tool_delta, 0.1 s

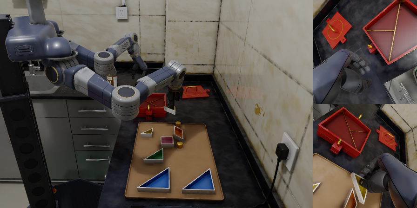R 73 561 1091, 0 100 -9, 7 9 99, 0, tips 15 41 124, 24 53 126, 7 54 125, -10 43 56, -22 42 51. L -119 552 1447, -38 93 1, -93 -38 2, 18, tips 15 -31 124, 23 -64 126, 6 -64 125, -10 -40 66, -21 -39 60. Base. Camera 684, 0 45 89, 100 0 0

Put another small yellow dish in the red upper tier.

R534553495499498466501t502516494i498492497m499493497r500499500l500500500 L500500500500500500501t500500500i500500500m500500500r500500500l500500500 B500500500
